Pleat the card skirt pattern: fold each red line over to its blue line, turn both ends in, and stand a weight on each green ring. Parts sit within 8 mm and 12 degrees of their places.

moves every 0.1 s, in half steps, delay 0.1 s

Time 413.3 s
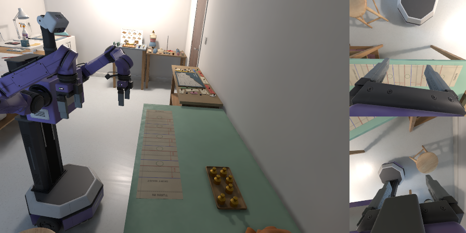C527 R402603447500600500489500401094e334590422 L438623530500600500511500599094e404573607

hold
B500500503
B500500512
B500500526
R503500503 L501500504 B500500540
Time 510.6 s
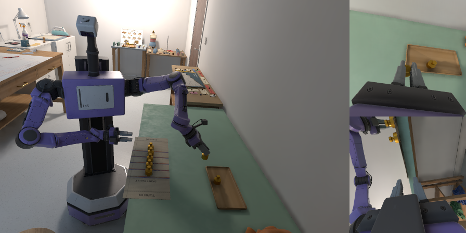C527 R451677526600500505500600500030e335656470 L552653470571570501502500400017e509589549

L365500581501474501500
R503500500 L364500580500474500500
R506500500 L363500581501474499500
R514498501500502500500 L363502581501474499500
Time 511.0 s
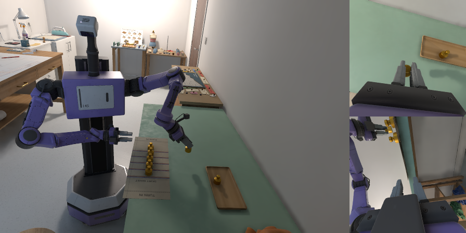C527 R451677526600500505500600500030e335656470 L532653482570571510515500401017e508583553

R525498501 L363508581503472500500
R532498503e527510508 L370522577501474501500
R537500501e529508508 L380540571501476501500
R534500501e527506508 L403556557500482500500
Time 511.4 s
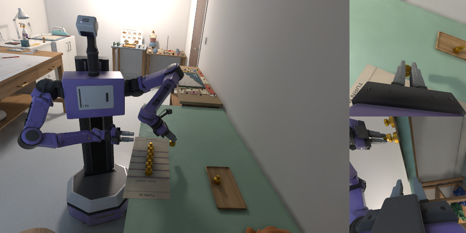C527 R454677526600500505500600500030e337656471 L511654494568571520528500404017e505579552

R528500501e521504505 L432568541500486500500
L461566525
L481554512
R503500500 L491536505
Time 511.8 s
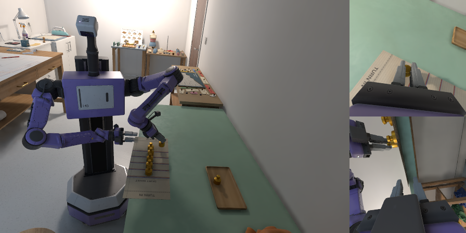C527 R459677526600500505500600500030e341657472 L498664501566570526536500407017e505583546

hold
hold
hold
hold
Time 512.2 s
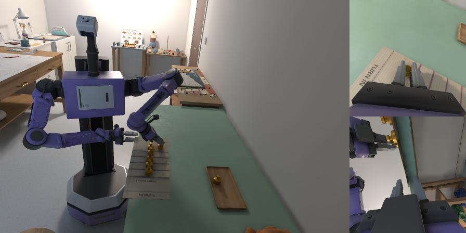C527 R459677526600500505500600500030e341657472 L497668502566570526537499407017e505585544

L500504500
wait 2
R500494503
R501486504
R501472504
R501458499
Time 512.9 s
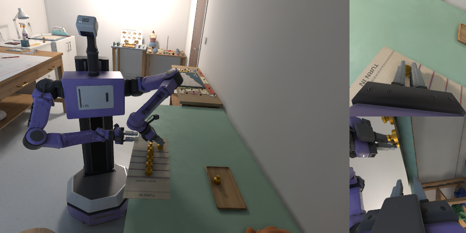C527 R459676527600500505500600500030e342657472 L497668502566570526537499407017e505585544

R502452487
R502452473e500456473
R502462458e497444467
R503474445e491446470
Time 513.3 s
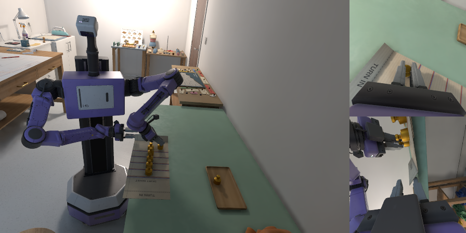C527 R459669525600500505500600500030e342653469 L497668502566570526537499407017e505585544

R502490441e484460477
R502502441e478474485
R502510452e481488491
R503512465e485496495 L500502500
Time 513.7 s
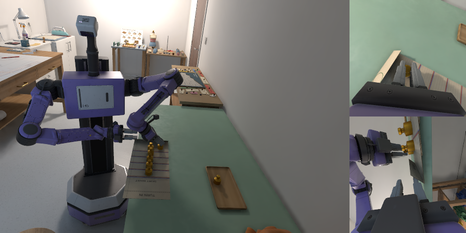C527 R460668516600500505500600500030e340646465 L497668502566570526537499407017e505585544

R501512480e492500500 L500498500
R502508490e496502501 L500492500
Re497500500 L498482507
L497474517
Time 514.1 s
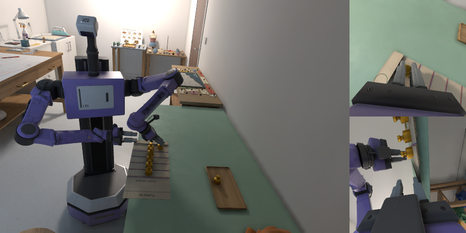C527 R460669513600500505500600500030e338646465 L498667502566571526537500407017e505585545

L489478535
L480486552
L463494557
L447498552
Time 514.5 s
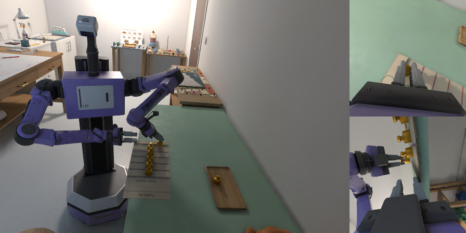C527 R460669513600500505500600500030e338646465 L496664507566571526537500407017e506583548

L435500536
L436504522
L449512509
L467520506
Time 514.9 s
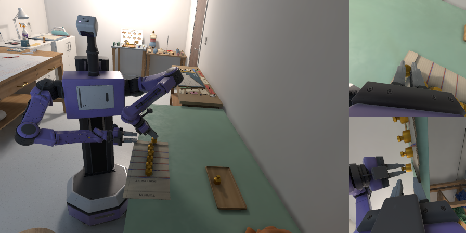C527 R460669513600500505500600500030e338646465 L486665513566571526537500407017e505583547

L483520502
L493518501
hold
hold
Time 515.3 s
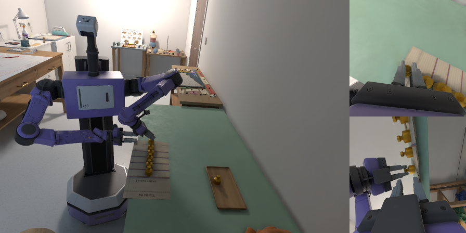C527 R460669513600500505500600500030e338646465 L483668513566571526537500407017e504585543

hold
hold
hold
L500500500500500500500
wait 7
L500500500500500500515
hold
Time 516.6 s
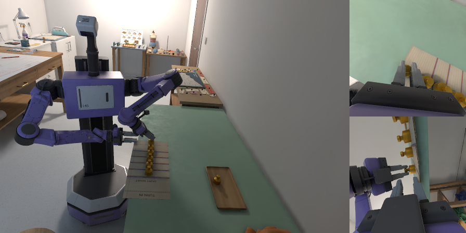C527 R460669513600500505500600500030e338646465 L483668513566570526537499407017e504585542

hold
hold
R497500500 L500496500
R492500500 L500488500501500501500
R482500498 L503472497
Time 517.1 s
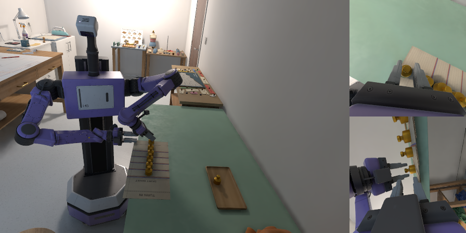C527 R460669513600500505500600500030e338646465 L483668513566570526537499407032e504585542

R468500497 L510448490501504501500
R456500497 L525432480500506500500
R456500491 L551436455500512500500
R467500479 L577452434500518500510
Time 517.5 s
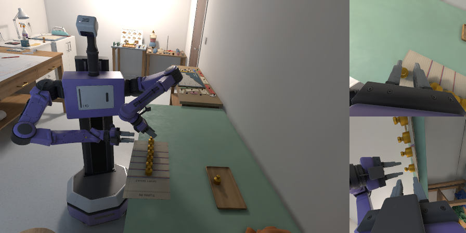C527 R455669512600500504500600500030e335645464 L485660512566571525535500406032e504581546

R482504451501502501500 L601472415500524500500
R494506423 L614486405500526500500
R501508398499504501500e462480494 L620494400500528497500
R503508383500504500500 L621498398500528497500
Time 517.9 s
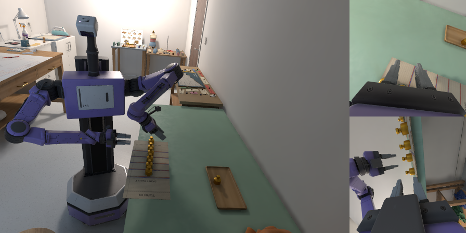C527 R452670505600500504500600500030e329643463 L500656499568571517524501403042e505579551

R505508376500506500500 L620498397500530497500
R505510373500506500500 L620500397499530499500
R505510370 L621500396499530499500
R505510370500506500500 L621500396499530499500
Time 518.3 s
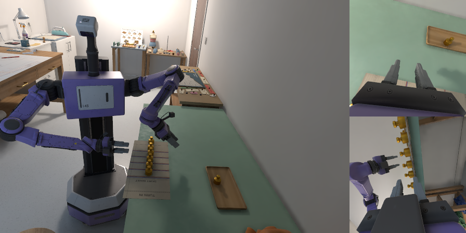C527 R453671486600500501500600500030e324640463 L519655483570571507509501400042e506581551

R505510370 L621498396499530499500
R505510370500506500500 L620498397499530499500
R505510370500506500500 L620498397499530499500
R505510370500506500500 L620500397499530499500
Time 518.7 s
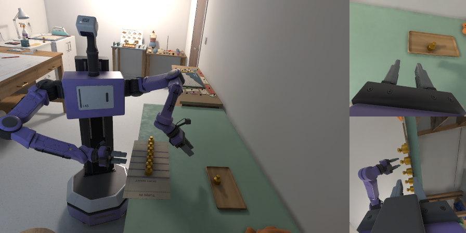C527 R454673466600500499500600500030e323637462 L537655467570571496494501400042e508587548

R505510370500506500500 L618500395499530499500
R503510371 L617500397497530500500
R505508373500506500500 L611500402497528500500
R505508373 L601500412497526500500
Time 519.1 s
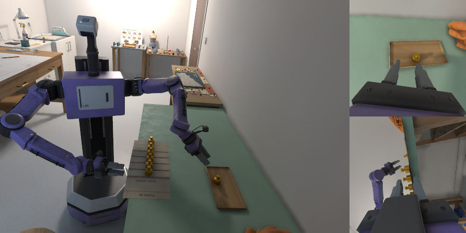C527 R454675445600500496500600500030e327633460 L556655451569571486479501402042e507594541

R506510371501506501500 L576500432499520499500
R505508370501506501500 L551502452499514499500
R503510374501506501500
R503508383500506500500
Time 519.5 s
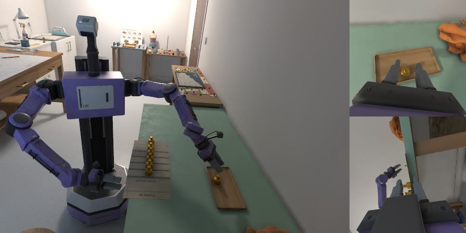C527 R455676425600500493500600500030e335631460 L568655441567571479469500405042e503602531

R503506407 L504500496
R503504432
hold
hold
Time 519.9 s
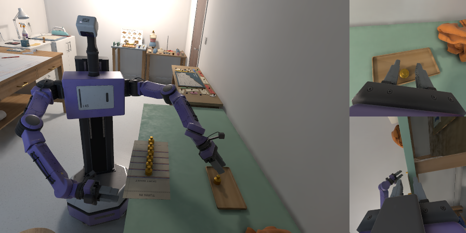C527 R456677411600500492500600500030e345633461 L569655440567571478468500405042e502604530

R499500493500502500500
hold
hold
hold
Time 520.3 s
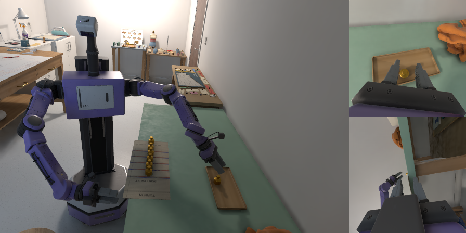C527 R456677409600500491500600500030e347634462 L569655440567571478468500405042e502604530

hold
L500506500
L500514500
L499530501
L499542501
L499552501
